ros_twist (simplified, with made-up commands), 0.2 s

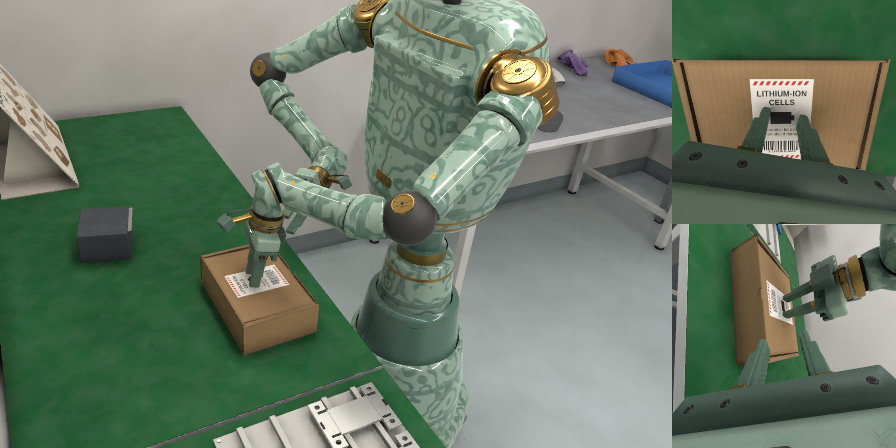R 339 -70 128, 77 56 -30, 31 8 95, 40. L 471 34 90, 18 -3 -98, -22 -97 -1, 36. Base. Camera 869 977 880, -45 -71 -54, -87 49 7

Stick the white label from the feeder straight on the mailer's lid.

right_twist: {linear: {x: 0.000, y: 0.000, z: 0.000}, angular: {x: 0.00, y: 0.00, z: 0.00}}
right_gripper: {position: 0.040}
left_twist: {linear: {x: -0.007, y: -0.001, z: -0.021}, angular: {x: 0.00, y: 0.00, z: 0.00}}
left_gripper: {position: 0.036}
cmd_vel: {linear: {x: 0.000, y: 0.000}, angular: {z: 0.00}}
